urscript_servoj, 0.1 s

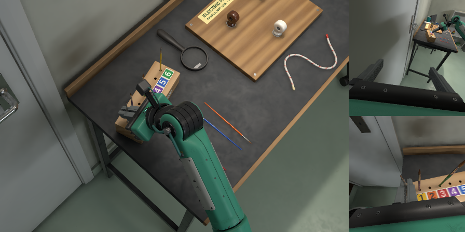R joints -33 41 59 119 -101 75 -26, 385 -610 121, 73 14 -67, 20 -98 1, 4. L joints 25 7 4 132 -104 101 -23, 471 102 253, 25 -90 -35, -97 -26 -3, 110. Torso joints 604. Camera 48 -333 1083, 23 -34 -91, -74 -67 6
servoj([-0.5688, 0.7146, 1.0334, 2.0713, -1.7664, 1.3135, -0.4507]) # right
rq_move(246) # right
servoj([0.4372, 0.1281, 0.0638, 2.3060, -1.8165, 1.7630, -0.4084]) # left
rq_move(0) # left
set_torso([0.604])

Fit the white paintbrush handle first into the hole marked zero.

servoj([-0.5680, 0.7156, 1.0326, 2.0710, -1.7664, 1.3142, -0.4492]) # right
rq_move(218) # right
